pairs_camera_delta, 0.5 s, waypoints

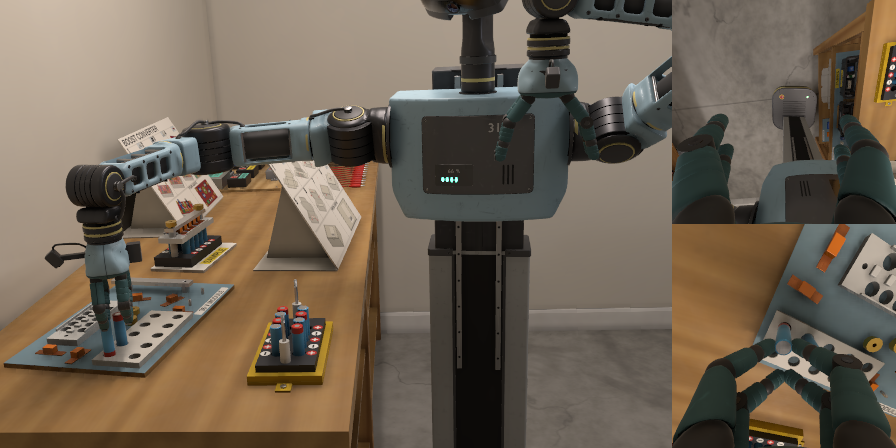R -358 153 1162, 6 96 28, -23 -26 94, 13, tips 19 -15 130, 19 14 131, -19 6 128, -19 -6 128. L 312 -111 1062, 6 96 28, -98 0 21, 112, tips 19 66 131, 19 -66 131, -19 -66 131, -19 66 131. Base. Camera 1390, -5 -96 -28

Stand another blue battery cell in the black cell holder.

R: position x=+63 y=-70 z=-1 rotation rx=-1.3 ry=-20.4 rz=-5.5 grip=-13 thumb thumb_x=+0 thumb_y=+10 thumb_z=-3 index index_x=+0 index_y=-15 index_z=-6 middle middle_x=+0 middle_y=-8 middle_z=-3 ring ring_x=+0 ring_y=+8 ring_z=-3 | L: position x=+0 y=+0 z=+0 rotation rx=-0.1 ry=+0.0 rz=+0.1 | base forward=+0 left=+0 turn_left=+0.0
